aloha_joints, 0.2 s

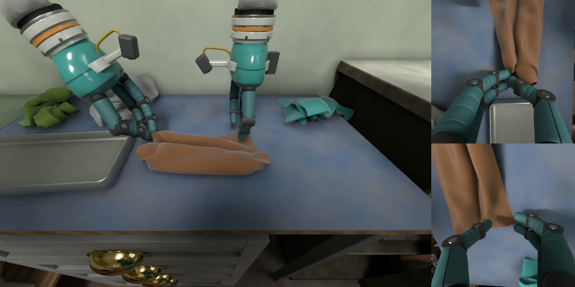R joints 77 33 -70 87 80 -88 67, 452 -52 860, -6 0 -100, 100 2 -6, 37, tips 0 -28 145, 12 26 146, -12 26 146. L joints 99 61 -114 107 114 -33 46, 427 132 870, 1 -41 -91, -100 0 -2, 0, tips 0 14 144, 12 3 145, -12 3 145. Torso joints 487. Base. Head 0 43. Camera 191 0 1049, 73 0 -68, 0 -100 0
[1.735, 1.070, -1.983, 1.868, 1.986, -0.582, 0.805, 0.00, 0.000, 0.014, 0.144, 0.012, 0.003, 0.145, -0.012, 0.003, 0.145, 1.351, 0.581, -1.230, 1.515, 1.400, -1.535, 1.162, 0.29, 0.000, -0.028, 0.145, 0.012, 0.026, 0.146, -0.012, 0.026, 0.146, 0.487, 0.000, 0.000, 0.000, -0.001, 0.749]

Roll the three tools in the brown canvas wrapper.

[1.735, 1.070, -1.983, 1.868, 1.986, -0.582, 0.805, 0.00, 0.000, 0.000, 0.137, 0.012, 0.014, 0.139, -0.012, 0.014, 0.139, 1.371, 0.520, -1.221, 1.412, 1.460, -1.574, 1.092, 0.18, 0.000, -0.020, 0.143, 0.012, 0.021, 0.145, -0.012, 0.021, 0.145, 0.487, 0.000, 0.000, 0.000, -0.001, 0.749]
